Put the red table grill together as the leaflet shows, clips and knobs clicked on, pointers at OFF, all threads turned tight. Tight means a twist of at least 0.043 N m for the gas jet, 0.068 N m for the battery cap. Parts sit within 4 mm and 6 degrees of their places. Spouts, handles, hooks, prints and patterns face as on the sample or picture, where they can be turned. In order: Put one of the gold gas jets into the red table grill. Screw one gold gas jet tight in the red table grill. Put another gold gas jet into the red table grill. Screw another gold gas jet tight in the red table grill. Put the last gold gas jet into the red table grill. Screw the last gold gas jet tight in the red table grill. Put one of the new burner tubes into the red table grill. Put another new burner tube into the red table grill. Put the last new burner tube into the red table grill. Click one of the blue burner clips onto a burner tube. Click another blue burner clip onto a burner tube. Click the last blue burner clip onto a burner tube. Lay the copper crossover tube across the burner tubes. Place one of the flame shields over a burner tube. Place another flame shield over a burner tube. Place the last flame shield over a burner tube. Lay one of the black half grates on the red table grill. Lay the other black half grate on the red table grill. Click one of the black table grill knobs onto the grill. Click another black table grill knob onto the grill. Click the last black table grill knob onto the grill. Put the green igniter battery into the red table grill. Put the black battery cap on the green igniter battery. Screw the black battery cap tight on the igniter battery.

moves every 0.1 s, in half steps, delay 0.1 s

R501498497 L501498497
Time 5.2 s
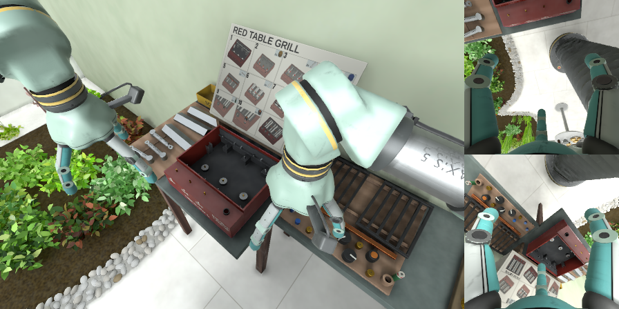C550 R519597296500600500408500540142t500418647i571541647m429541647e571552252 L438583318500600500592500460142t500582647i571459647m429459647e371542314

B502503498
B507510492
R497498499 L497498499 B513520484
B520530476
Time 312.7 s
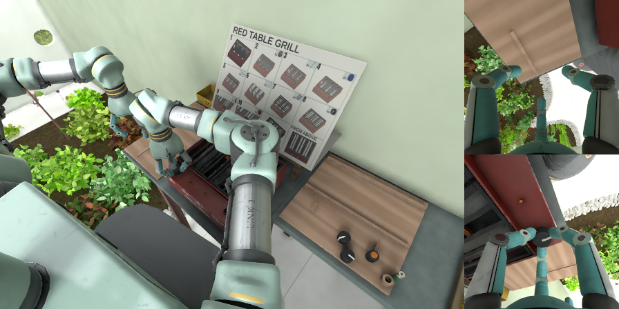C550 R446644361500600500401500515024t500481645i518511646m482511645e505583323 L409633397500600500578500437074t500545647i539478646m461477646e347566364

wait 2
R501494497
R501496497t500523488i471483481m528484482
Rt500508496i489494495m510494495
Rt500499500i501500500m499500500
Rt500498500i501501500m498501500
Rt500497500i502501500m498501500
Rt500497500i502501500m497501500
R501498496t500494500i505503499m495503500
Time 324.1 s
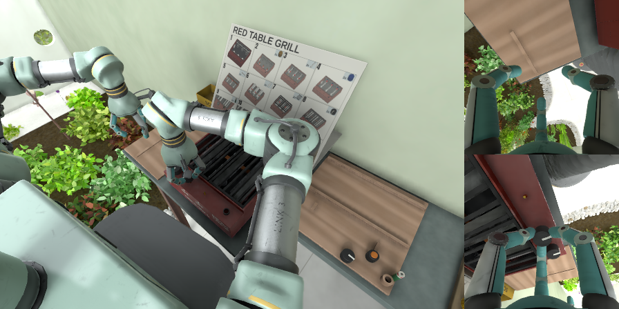C550 R457639350500600500401500512025t500480645i519511645m483510645e521581320 L409633397500600500578500437074t500545647i539478646m461477646e347565364

hold
hold
hold
Ri475486485m525488486
hold
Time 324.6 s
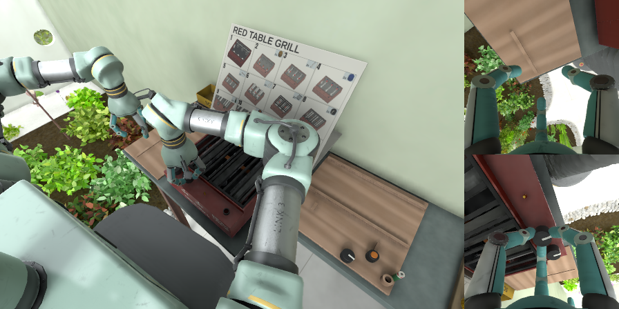C550 R457639350500600500401500512025t500480645i519511645m483510645e521581320 L409633397500600500578500437074t500545647i539478646m461477646e347565364

hold
R502498495
hold
hold
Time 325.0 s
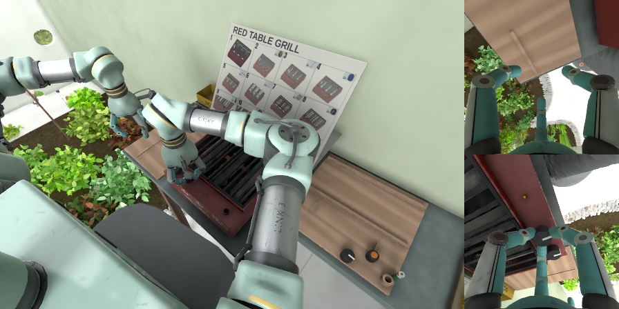C550 R458639350500600500401500512025t500480645i519511645m483510646e521581319 L409633397500600500578500437074t500545647i539478646m461477646e347565364

hold
R501496497
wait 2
R501500496
R502504495500498500500
R502508495
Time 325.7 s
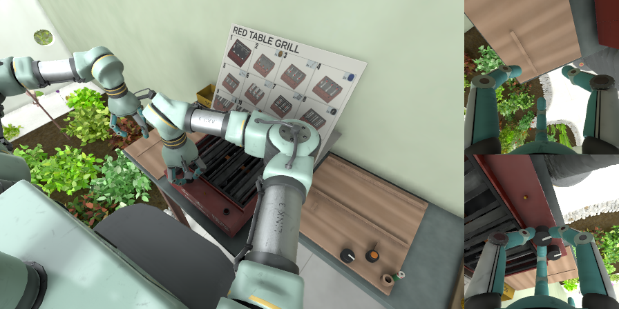C550 R458639350500600500401500512025t500480645i519511645m483510646e521581319 L409633397500600500578500437074t500545647i539478646m461477646e347565364

R501506497500498500500
R499506498
R497508499
R499508498
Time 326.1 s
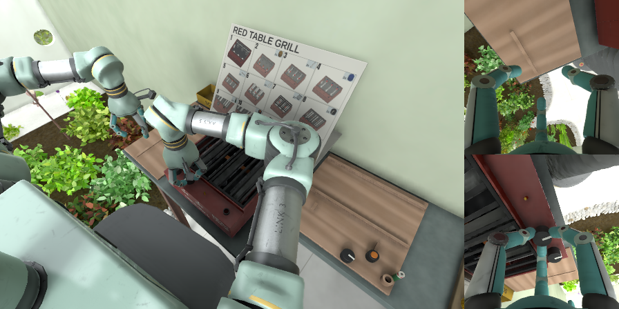C550 R458641350500600500401500511025t500480645i519511645m483510646e521582319 L409633397500600500578500437074t500545647i539478646m461477646e347565364

R501508497
R501508496
R501506496
hold
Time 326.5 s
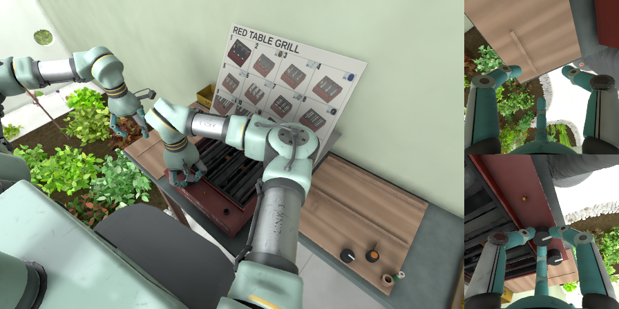C550 R458643350500600500401500511025t500480645i519511645m483510646e521584319 L409633397500600500578500437074t500545647i539478646m461477646e347565364

R501500497
hold
hold
Ri474487485m525487485
hold
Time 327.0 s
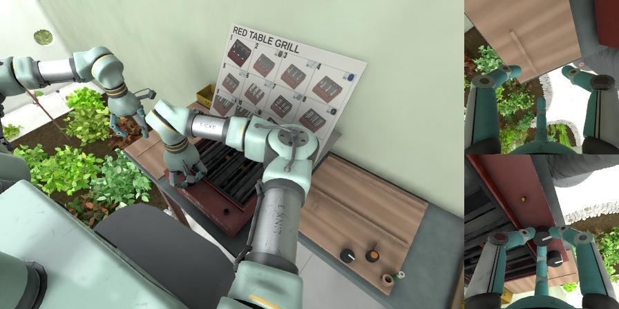C550 R458644350500600500401500511025t500480645i519511645m483510646e521584319 L409633397500600500578500437074t500545647i539478646m461477646e347565364

Rt500526485i467482476m533483476
Rt500527484i465480473m535482473
R501502496t500527484
R501506496m535481473
R501510496
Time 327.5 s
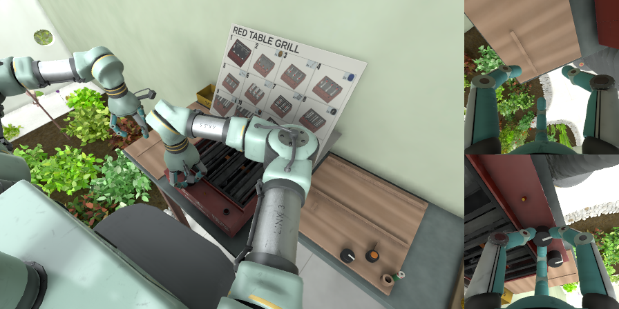C550 R458644350500600500401500511024t500481645i518512645m483510645e521584319 L409633397500600500578500437074t500545647i539478646m461477646e347565364

R501514496
R501518496
R501522497
R501526496
R501530496t500527484i466479475m534480473
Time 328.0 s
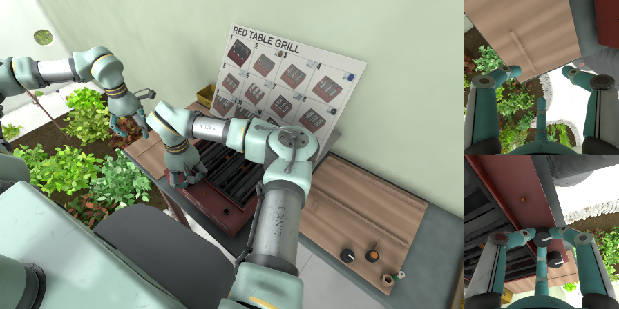C550 R458644350500600501401500511024t500481645i518512645m483510645e521585319 L409633397500600500578500437074t500545647i539478646m461477646e347565364

R501534496
R501538496
R501540496
R502498499500500500500
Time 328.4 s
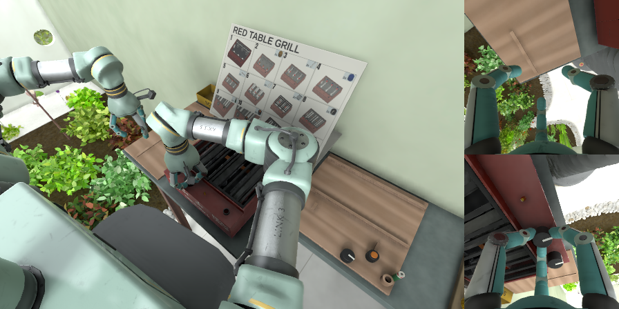C550 R458645350500600501401500511024t500481644i518511644m483510644e521585319 L409633397500600500578500437074t500545647i539478646m461477646e347565365

R501498497
hold
R501502497500500500500
hold
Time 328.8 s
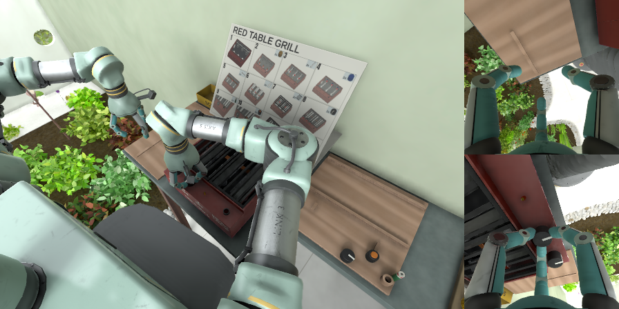C550 R458644350500600500401500511024t500481645i519511645m483510645e521584319 L409633397500600500578500437074t500545647i539478646m461477646e347565364

hold
R501500496
R502496495
R502494495
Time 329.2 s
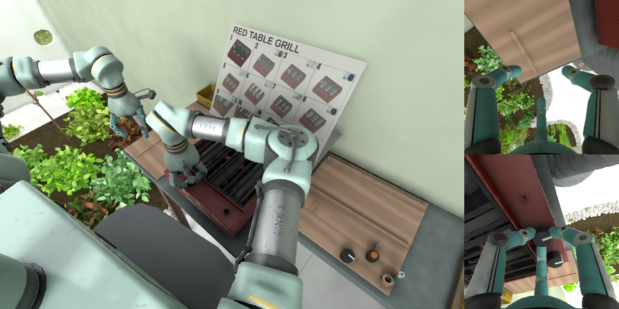C550 R458644350500600500401500511024t500481645i518511645m483510645e521584319 L409633397500600500578500437074t500545647i539478646m461477646e347565364

R502492495
R501492496500500500500
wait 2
R501494497
R501496497t500521489i472484482m528484482
Rt500508497i490494496m510494496
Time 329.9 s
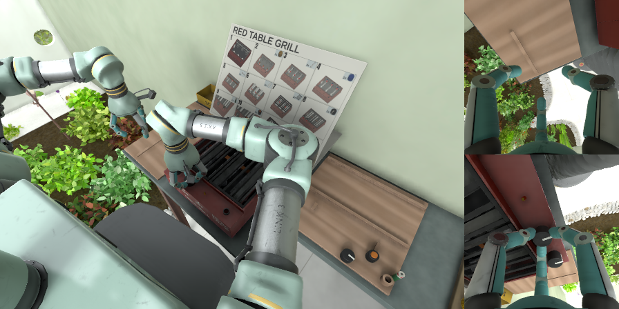C550 R458644350500600500401500511024t500481645i519511645m483510645e521584319 L409633397500600500578500437074t500545647i539478646m461477646e347565364

Rt500499500i501500500m499500500
Rt500498500i502501500m499501500
Rt500497499i502501499m498501499
Rt500497499i503501499m497502499
Rt500495500i504502500m495503500
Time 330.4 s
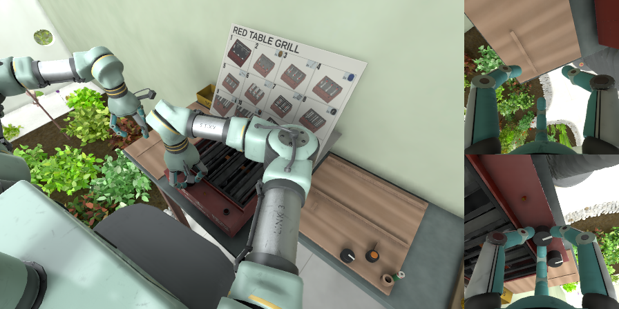C550 R458644350500600500401500511032t500477645i522513645m480512645e521584319 L409633397500600500578500437074t500545647i539478646m461477646e347565364

R501498496t500495501i504502501m495503501
Rt500496501
Rt500497501
Rt500498501
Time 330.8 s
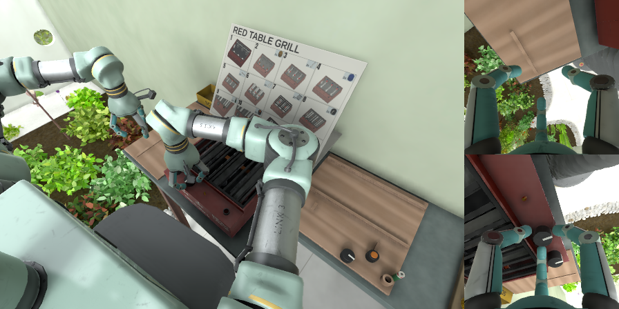C550 R458644350500600500401500511042t500471646i525515646m475515646e521584319 L409633397500600500578500437074t500545647i539478646m461477646e347565364

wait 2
R501476497m499500500
R501454497m500499500
R506442494500498500500m500500501
R515444489500494500500
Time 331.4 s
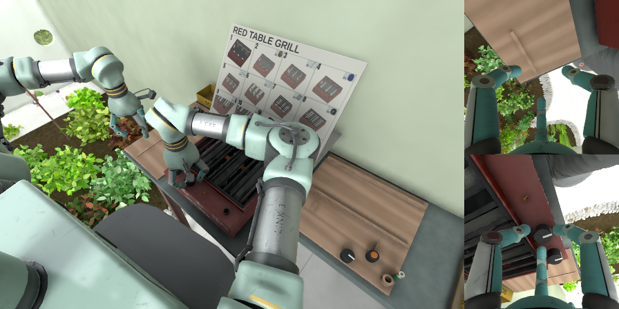C550 R458638350500600500401500510043t500470646i525515646m475514647e522580319 L409633397500600500578500437074t500545647i539478646m461477646e347565364

R537454479500488500500
R560464467500480500500
R590476454500470500500m500500499
R612486443500464500500
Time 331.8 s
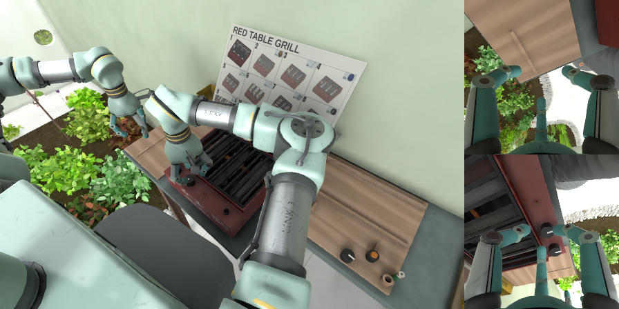C550 R465632347500600500400500502043t500470646i525515646m475515647e531575315 L409633397500600500578500437074t500545647i539478646m461477646e347565364

R624496437500460500500
R627504433500458500500
R627512433499456498500
R627516433499456498500
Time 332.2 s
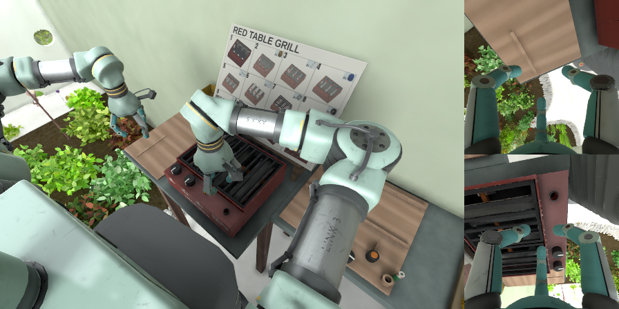C550 R487632336500600501403500477043t500470646i525515646m475514646e552573302 L409633397500600500578500437074t500545647i539478646m461477646e347565364

R627522433497456499500
R629526433498458501500
R629530433500458500500
R627532433500456500500
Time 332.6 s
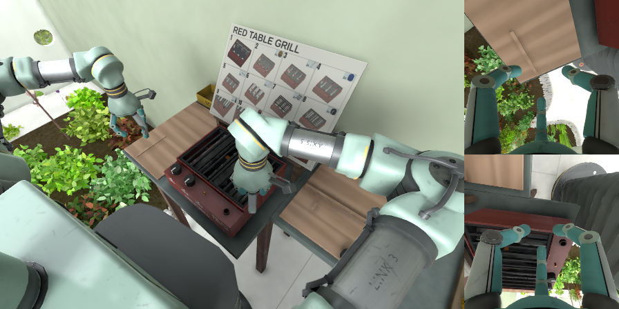C550 R510636325500600500412500452043t500470646i525515646m475515646e570572281 L409633397500600500578500437074t500545647i539478646m461477646e347565364

R627534433499456498500
R628536435499456498500
R628536435500456500500
R628536435500456500500
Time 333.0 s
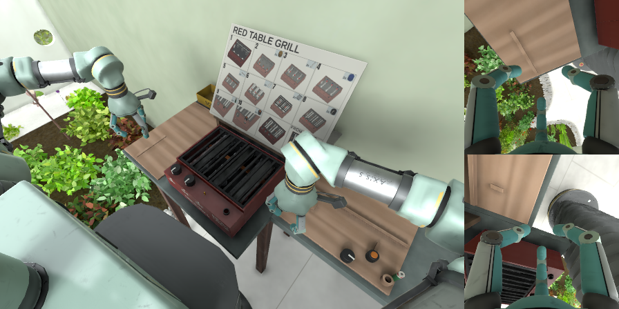C550 R536643312500600500431500428043t500470646i525515646m475515646e580573258 L409633397500600500578500437074t500545647i539478646m461477646e347565364

R628536435500458500500
R624534437501458497500
R610530444501464497500
R589526453499470498500
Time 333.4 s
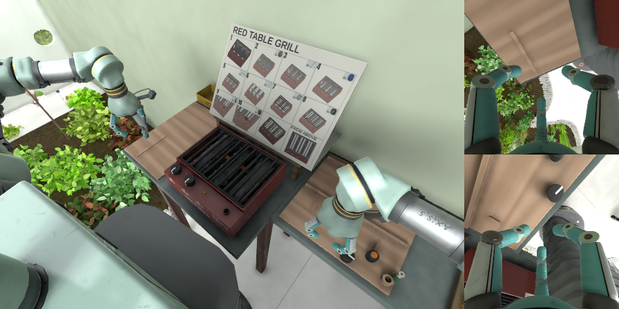C550 R558650301500600500451500413043t500470646i525515646m475515646e584575238 L409633397500600500578500437074t500545647i539478646m461477646e347565364

R559520469500478500500
R533516480500486500500
R514508491
hold
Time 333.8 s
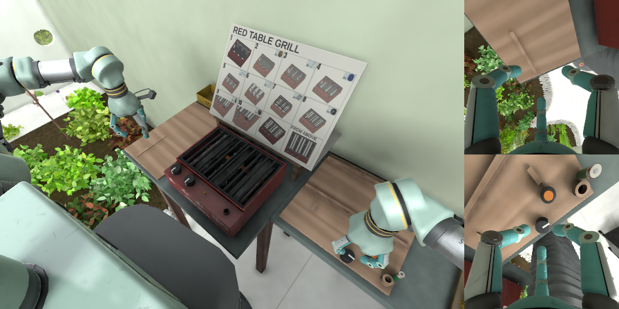C550 R566653297499600500460500408043t500470646i525515646m475515646e584576231 L409633397500600500578500437074t500545647i539478646m461477646e347565364

hold
hold
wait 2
R498498501
R496498501
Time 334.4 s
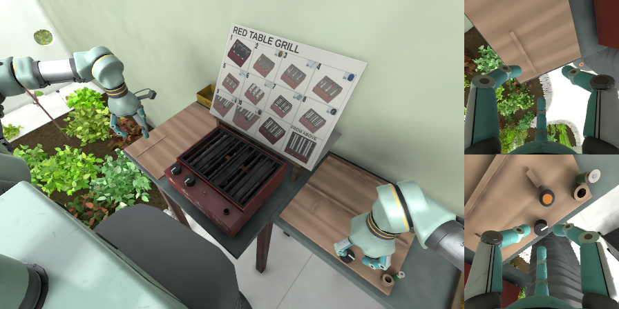C550 R567653297500600500460500408043t500470646i525515646m475515646e584576231 L409633397500600500578500437074t500545647i539478646m461477646e347565364

hold
hold
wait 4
R499502496
R497510497500502500500
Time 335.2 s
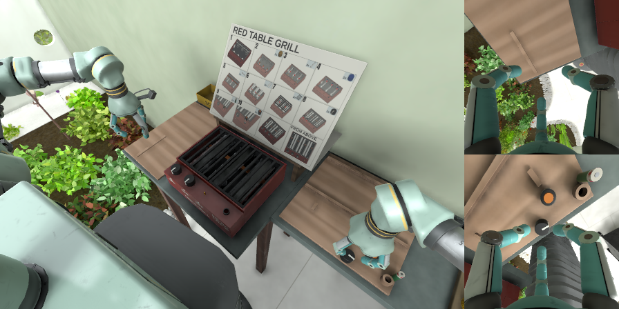C550 R566654298500600500460500408043t500470646i525515646m475515646e584576232 L409633397500600500578500437074t500545647i539478646m461477646e347565364

R494518496
R492524496500504500500
R495528498
R497530497
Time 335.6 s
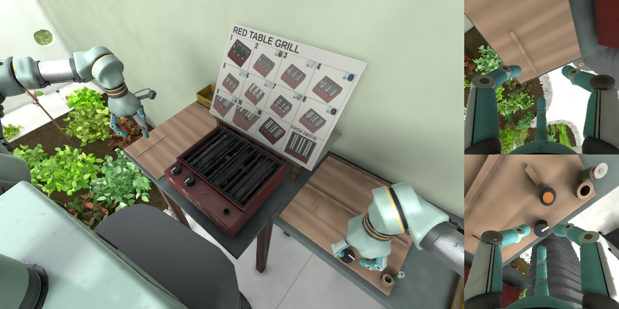C550 R565658297500600500458500409043t500470646i525515646m475515646e584578232 L409633397500600500578500437074t500545647i539478646m461477646e347565364

R499526498
R499520498
R499512498
R499508498
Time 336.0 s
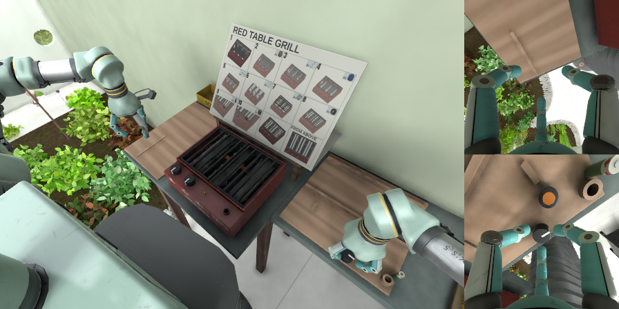C550 R565662297500600500458500409043t500470646i525515646m475515646e584580233 L409633397500600500578500437074t500545647i539478646m461477646e347565364

hold
hold
hold
Rt500508500i494496500m507496500
Rt500511500i491494500m509495500
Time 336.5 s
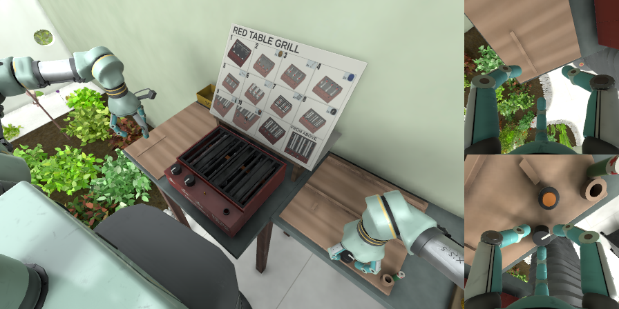C550 R565663297500600500458500409040t500472647i524514646m476514646e584581233 L409633397500600500578500437074t500545647i539478646m461477646e347565364

Rt500503500i498499500m501499500
Rt500506498i492495497m508495497
Rt500513494i483490492m518490491
Rt500521490i475485485m526485485
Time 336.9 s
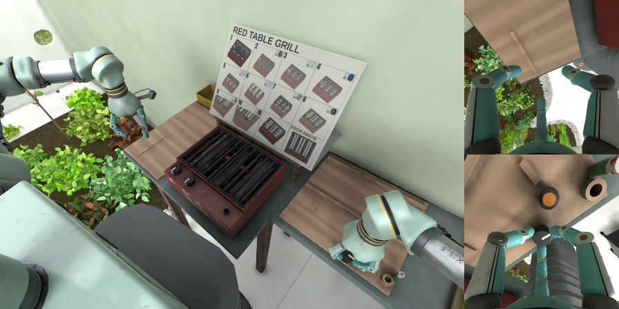C550 R565663297500600500458500409027t500478646i519511646m481511646e584581233 L409633397500600500578500437074t500545647i539478646m461477646e347565364

Rt500520490
Ri475487485
hold
hold
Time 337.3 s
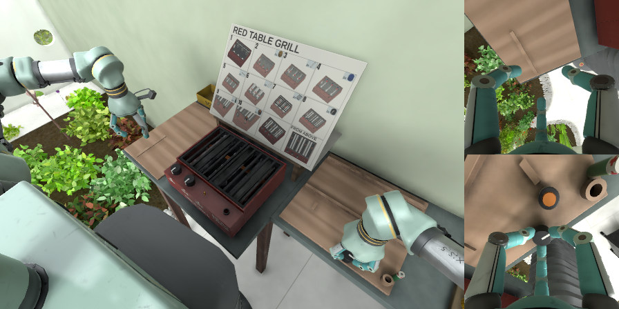C550 R565663297500600500458500409025t500480646i519510645m483510645e584581233 L409633397500600500578500437074t500545647i539478646m461477646e347565364

R499496498
R499492498
R499486498
R497480499
R497474499
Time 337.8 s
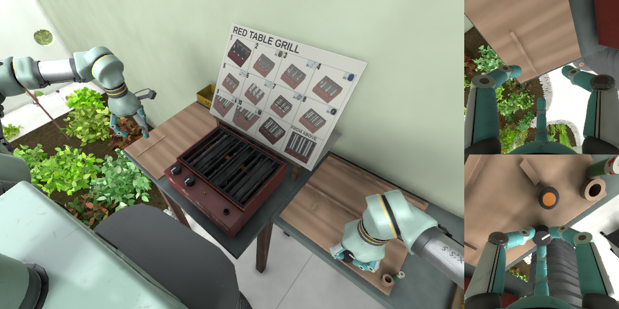C550 R565662297500600500458500409025t500480646i518510645m483510645e584580233 L409633397500600500578500437074t500545647i539478646m461477646e347565364

R497470497
R494466500500502500500
R487462505500506500500
R465458514500516500500e499480528
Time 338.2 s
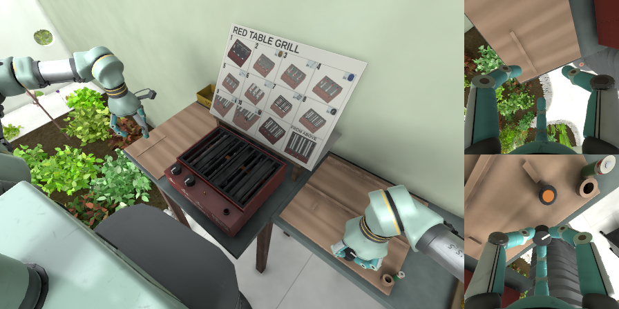C550 R565657298500600500457500410025t500480646i518510645m483510645e584577233 L409633397500600500578500437074t500545647i539478646m461477646e347565364

R439456525500526500500e498480549
R411454537500538500500
R391454546500548500500
R378454550500554500500
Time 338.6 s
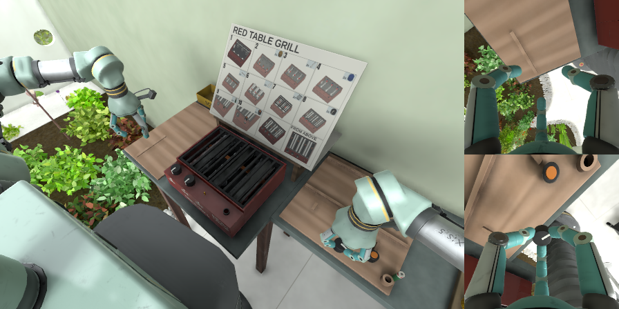C550 R553649303500600500442500418025t500480646i518510645m483510645e583574243 L409633397500600500578500437074t500545647i539478646m461477646e347564364

R372454552500556500500
R372456552500556500500
R373460554500558500500
R372464552501558502500e447502630
